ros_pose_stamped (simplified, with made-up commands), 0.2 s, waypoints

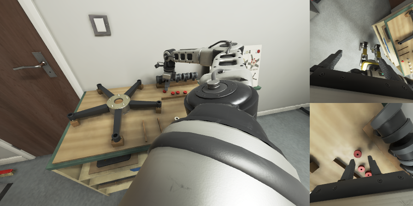R 310 -638 56, 0 0 -100, 19 -98 0, 39. L 300 228 485, 0 0 -100, -2 -100 0, 110. Base. Head -60 42. Camera 82 -73 451, 37 -64 -67, -87 -50 0
right_pose: {position: {x: 0.3096, y: -0.6381, z: 0.0561}, orientation: {x: -0.996, y: -0.093, z: 0.000, w: 0.000}}
right_gripper: {position: 0.0386}
left_pose: {position: {x: 0.3005, y: 0.2281, z: 0.4852}, orientation: {x: -1.000, y: 0.011, z: 0.001, w: 0.000}}
left_gripper: {position: 0.1100}
base: {forward: 0.0000, left: 0.0000, turn_left: 0.000}
head: {pan: -1.048, tilt: 0.732}

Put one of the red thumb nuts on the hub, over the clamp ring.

right_pose: {position: {x: 0.3197, y: -0.6334, z: 0.0561}, orientation: {x: -0.995, y: -0.099, z: 0.000, w: 0.000}}
left_pose: {position: {x: 0.2965, y: 0.2327, z: 0.4852}, orientation: {x: -1.000, y: 0.004, z: 0.001, w: 0.000}}
base: {forward: 0.0000, left: 0.0000, turn_left: -0.002}
head: {pan: -1.046, tilt: 0.732}
